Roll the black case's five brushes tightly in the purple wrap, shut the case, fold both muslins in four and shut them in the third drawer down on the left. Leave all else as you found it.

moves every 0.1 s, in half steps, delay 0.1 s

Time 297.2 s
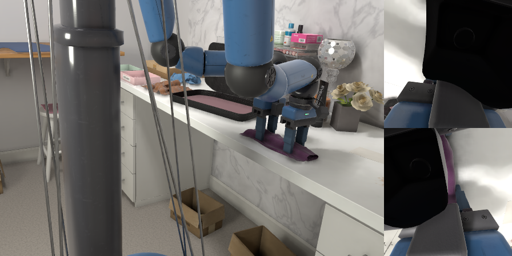C519 R580594481500600500585500552036e530529419 L564594505500600500415500448036e485528498

R500500500500500500490
L500498500500500500497
R500500500501500498504 L500498500500500500490
L500500500
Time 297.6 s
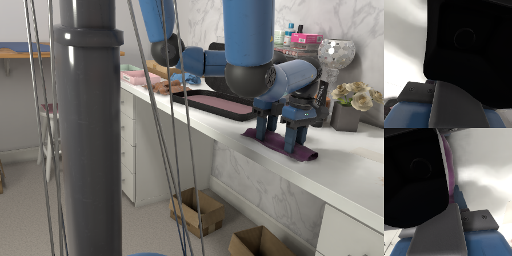C519 R580594481500600500585501552029e530529419 L564594505500600500415500448031e485528498

L500502500501500498507
R500500500
hold
hold
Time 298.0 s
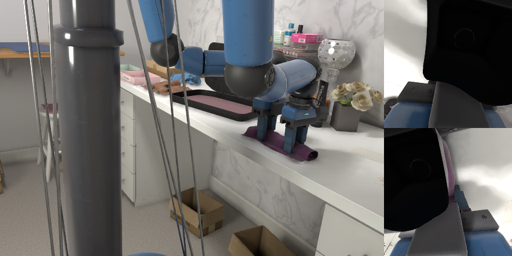C519 R580594481500600500585500552033e530529418 L564594505500600500415500448025e484528498

R500500500500500500497
R500500500500500500496 L500498500500500500496
L500498500500500500497
L500500500500500500496
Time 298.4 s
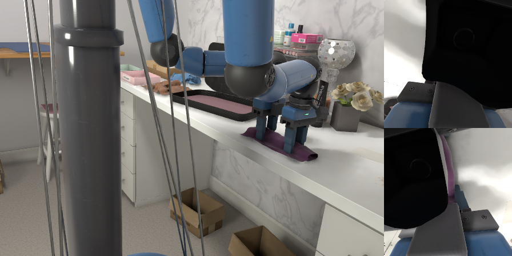C519 R580594481500600500585500552033e530529418 L564594505500600500415500448033e484528498

hold
hold
R500498500500500500495
L500498500500500500497
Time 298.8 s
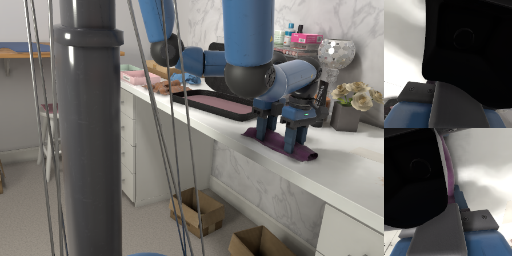C519 R580594481500600500585500552030e530529418 L564594505500600500415500448029e484528498

hold
L500500500
R500500500500500500493
L500500500500500500497
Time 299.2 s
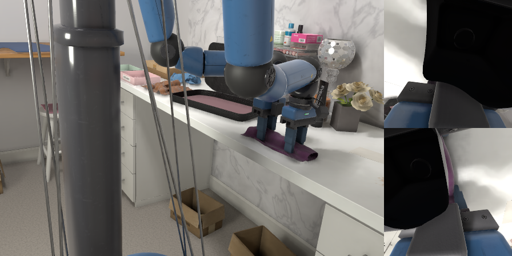C519 R580594481500600500585500552029e530529418 L564594505500600500415500448026e485528498

hold
R500500500500502500490
R500500500500502500490
R500502500
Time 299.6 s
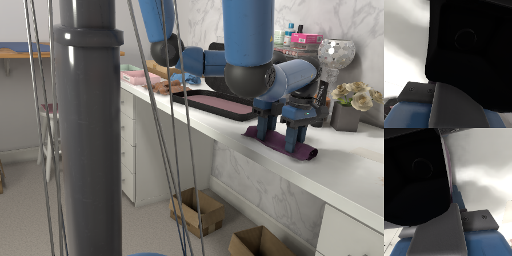C519 R580593481500600500585500552022e530529418 L564594505500600500415500448025e485528498

hold
hold
R500500500500500500500 L500500500
hold
hold
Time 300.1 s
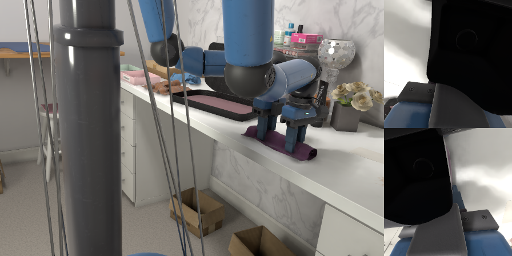C519 R580593481500600500585500553022e530529418 L564594505500600500415500448025e485528498

hold
hold
hold
R500500500500500500510
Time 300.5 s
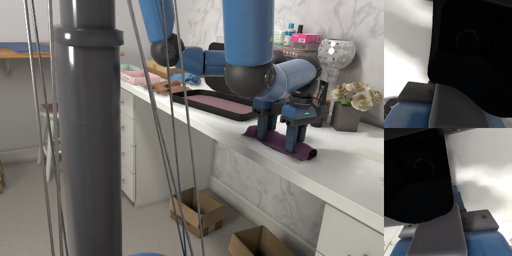C519 R580593481500600500585500553021e530529418 L564594505500600500415500448025e485528498

R500500500500500500503
hold
R500502500
hold
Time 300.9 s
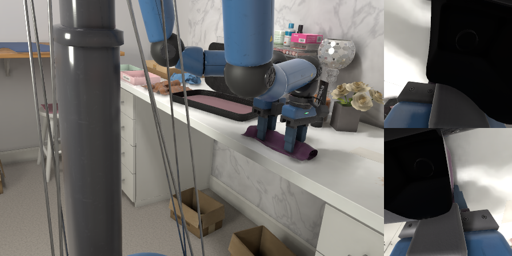C519 R580593481500600500585500553031e530529418 L564594505500600500415500448024e485528498

hold
hold
hold
hold
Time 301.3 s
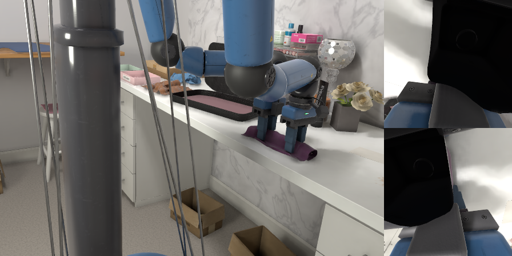C519 R580593481500600500585500553024e530529418 L564594505500600500415500448025e485528498

hold
hold
hold
hold
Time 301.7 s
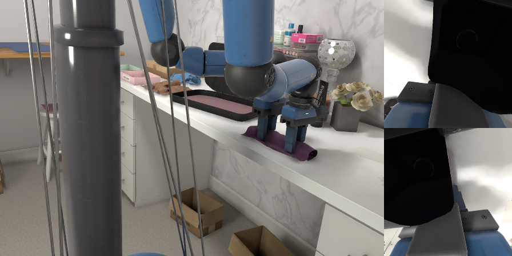C519 R580593481500600500585500553024e530529418 L564594505500600500415500448025e485528498

hold
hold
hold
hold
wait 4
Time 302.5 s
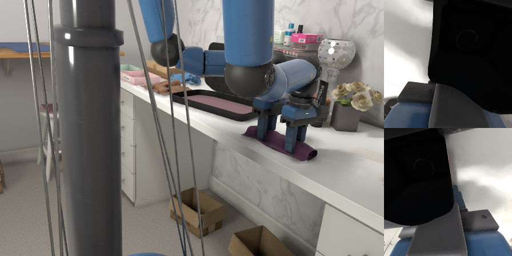C519 R580593481500600500585500553024e530529418 L564594505500600500415500448025e485528498

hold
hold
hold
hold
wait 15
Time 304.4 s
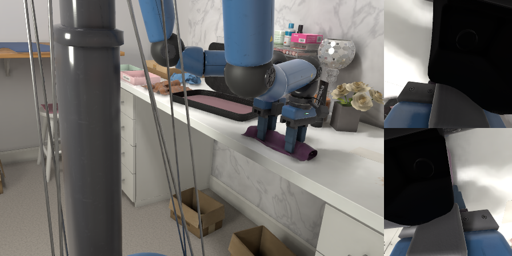C519 R580593481500600500585500553024e530529418 L564594505500600500415500448025e485528498

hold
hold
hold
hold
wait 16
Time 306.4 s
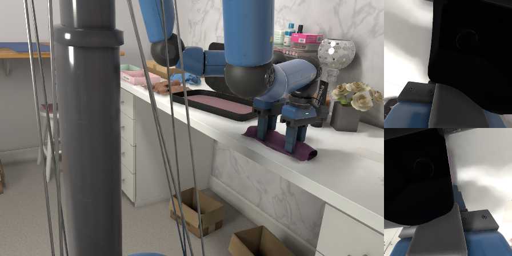C519 R580593481500600500585500553024e530529418 L564594505500600500415500448025e485528498

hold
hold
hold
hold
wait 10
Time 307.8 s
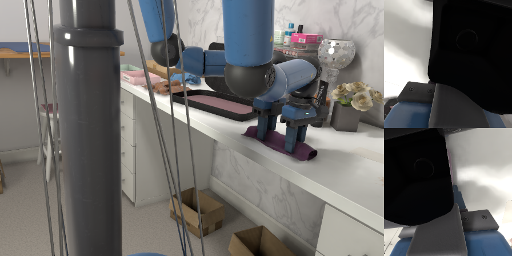C519 R580593481500600500585500553024e530529418 L564594505500600500415500448025e485528498

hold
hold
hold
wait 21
R500500500500500500497 L500500500500500500497
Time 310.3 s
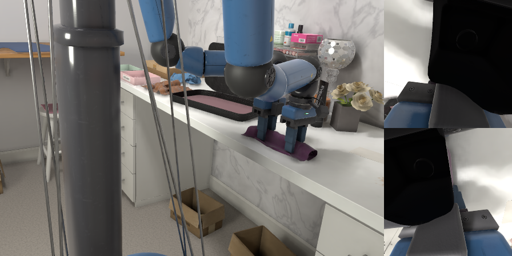C519 R580593481500600500585500553024e530529418 L564594505500600500415500448025e485528498

hold
hold
R500500500500500500497 L500500500500500500497
hold
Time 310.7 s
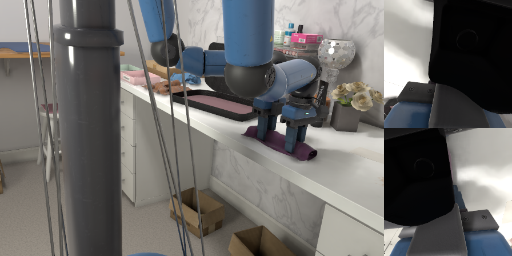C519 R580593481500600500585500553024e530529418 L564593505500600500415500448024e485528498

R500500500500502500497
R500502500500502500497 L500502500500500500497
R500502500500500500497 L500502500500500500497
hold
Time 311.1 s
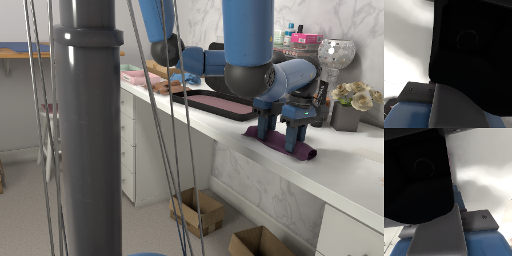C519 R580593481500600500585500552022e530529418 L564593505500600500415500448023e485528498

R500502500500500500497 L500502500500500500497
hold
hold
R502498501501500498500 L500498500501500498500
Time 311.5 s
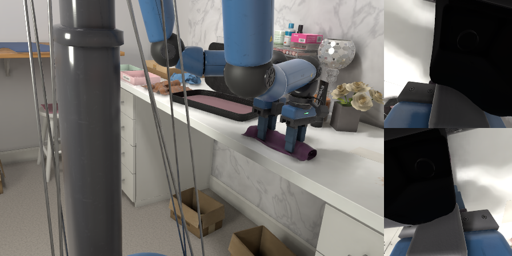C519 R580593481500600500585500553022e530529418 L564593505500600500415500448022e485528498

R502494501502502497500 L500494500502500497500
R500492500502502497497 L500492500502500497497
R500494500502500497497 L500490500502500497497
R500492500503500495500 L500490500503500495497
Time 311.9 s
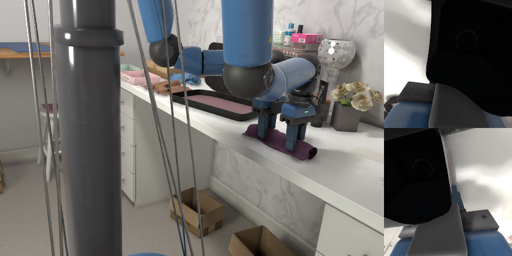C519 R580592481502600501585498552019e529529417 L564592505502600501415503448021e483528498

R500492500505502496500 L500490500503500495497
R502490501506502494500 L500490500504500493500
R503488502506500490500 L502488501505500491500
R502488501506500490500 L502488501506500490500
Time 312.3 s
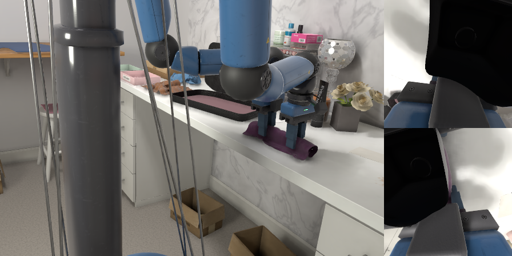C519 R580590481507600505585492552019e528529415 L565590505507600504415508448020e481529498

R502488501506500490500 L503488502507500488500
R502488501507500488500 L502488501507500488500
R502488501507502488500 L502488501506500490500
R502488501506502490500 L502488501506502490500
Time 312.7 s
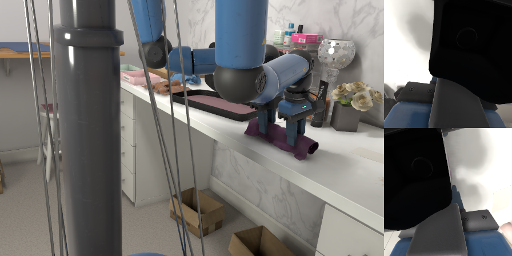C519 R581587481515598510584482551019e524530412 L565587506516598509416519448020e476530497

R502488501506500490500 L502488501506502490500
R503488502507500488500 L503488502507500488500
R502488501507500488500 L502488501507500488500
R502488501506500490500 L502488501506500490500
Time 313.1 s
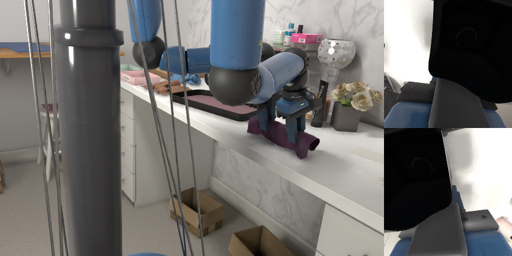C519 R581585481524596515582472550019e522531408 L566585506524596514418528450020e472530497

R502488501506500490500 L502488501506500490500
R500492500
hold
hold
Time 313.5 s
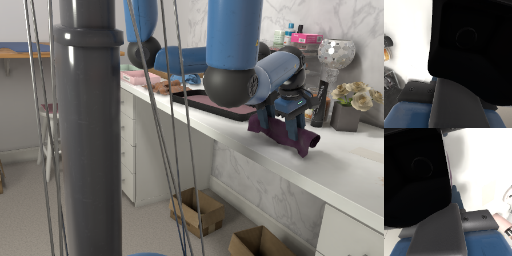C519 R581583481529594518580466549019e519531405 L566583506530594517420534451020e469531497

hold
hold
L500498500
hold
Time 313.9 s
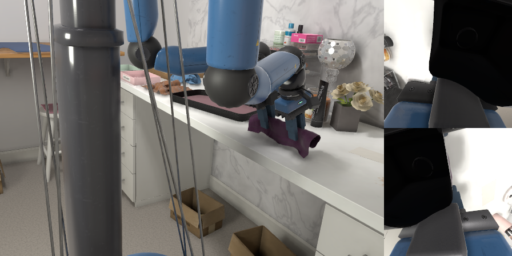C519 R581583482529594518580466549018e520531405 L566583506530594517420534451020e469531497

hold
hold
hold
hold
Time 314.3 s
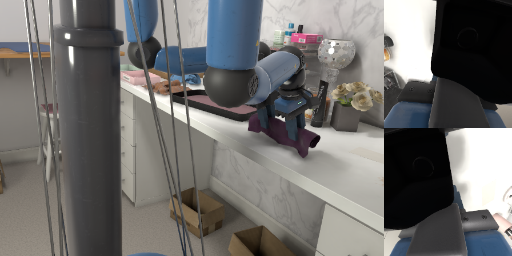C519 R581583482529594518580466549018e520531405 L566583506530594517420534451020e469531497

hold
R503498502503500495497 L503500502505500496500
R505498503506500490500 L505498503507500492500
R504498505506500490500 L505498503506500490500
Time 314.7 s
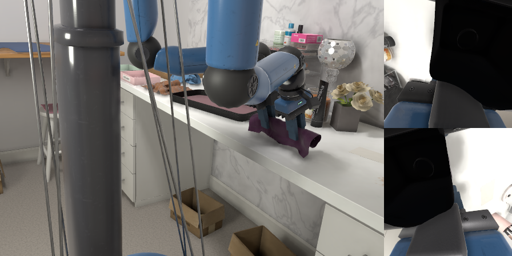C519 R582583482531593519580463548018e519531405 L567583507531593519421537452020e468531497

R505498503506500490500 L505498503506500490500
R507498504506500490497 L506498501506500490500
R506498506506500490500 L507498504506500490500
R506498506507500488497 L507498504506500490500
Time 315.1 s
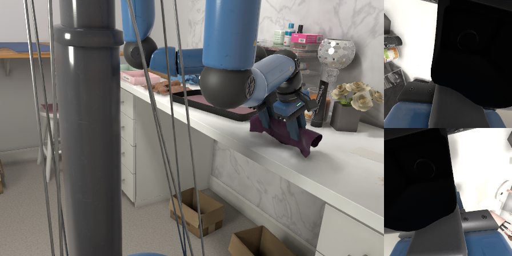C519 R583583483538589523576455547017e518531402 L568583507539589524424545454020e466531496

R507498504509500489500 L505496503506500490500
R505496503508500491500 L506498501506500490500
R505496503506500490500 L506498501507500488500
R505498503506500490500 L505498503506500490500
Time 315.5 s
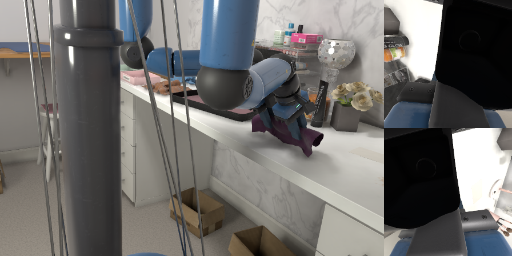C519 R584582483545585528572447544017e516530399 L570582508545585528428553456020e463531497

R504498505505502491500 L505496503505500491500
R501502503 L502502501
R498506499 L497506498
R495508497499500502500 L493508496499500502500
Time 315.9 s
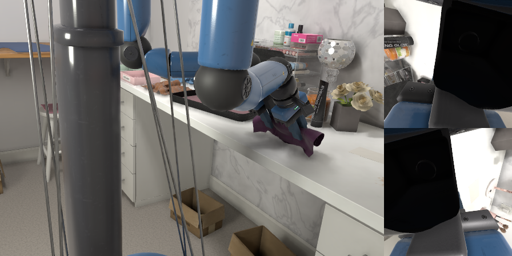C519 R585583484550581530570442542017e515530398 L570582509550581531431558457020e461531497

R493508496 L493508496
R493508496499500502500 L493508496498500503500
R495508497498500503500 L495508497
R495508497 L495508497498500503500
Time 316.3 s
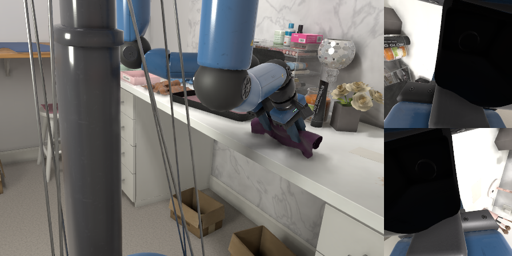C519 R584585483549582529570443543017e515530397 L569584508548583530430556457020e461531497

R495508497498500503497 L493508496
R495508497 L495508497499500502500
R495508497499500502500 L495508497498500503500
R493508496499502502500 L493508496
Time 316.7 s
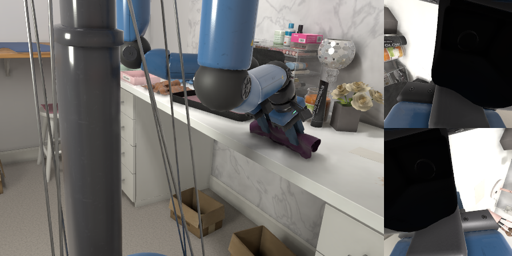C519 R583587483547584528571445544017e515530397 L568586507546584529429555456020e461531497

R495506497498502503500 L495506497499500502500
R497504498 L497504498
hold
hold
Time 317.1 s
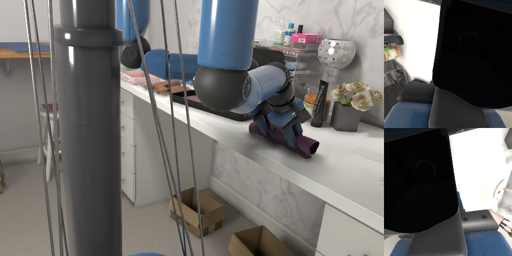C519 R582588482545585527573447544017e515530397 L567588507545585528428553456020e461531497

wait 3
R498500499 L498500496
R495500497 L494500494499500502500
R493500496 L493500496
R493500496 L493500496
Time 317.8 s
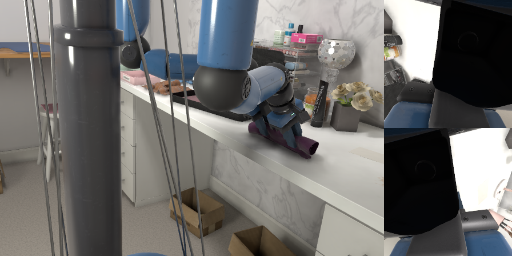C519 R581588482545585527573447544017e515530397 L566588506545585528428553455020e460531497

R493500496499500502500 L494500494499502502500
R493500496 L494502494
R495500497 L493502496
R495502497501500503500 L491502495499500502500
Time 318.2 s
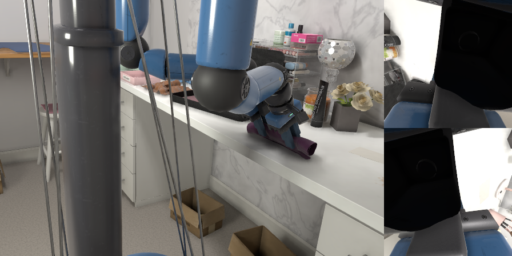C519 R579588480545585527573448544017e514530396 L565588505544586527427552456020e460531497

R493502496499500506500 L491502495497500505500
R493504496496500507500 L493504496496500507500
R495504497495500509500 L493506496495500509500
R493504496495500509500 L493506496495500509500
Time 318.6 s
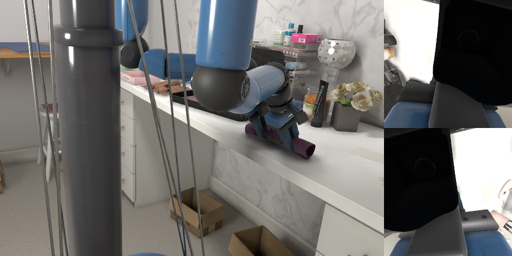C519 R578589480541588525575452546017e514530396 L563589504541588525425548455020e459531497

R493504496495500509500 L493504496495500509500
R493506496495502509500 L493504496495500509500
R493506496495502509500 L493504496494500510500
R493504496495500509500 L493504496495500509500
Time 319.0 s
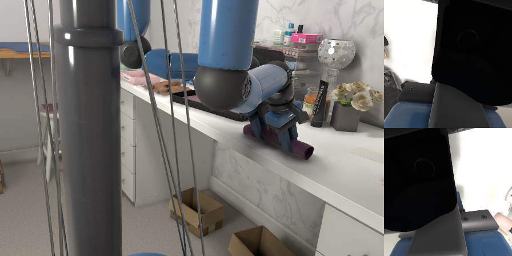C519 R577591479535591522578459547017e515530398 L562590503535591521422541453020e461531497

L495504497497500505500
hold
hold
hold
hold
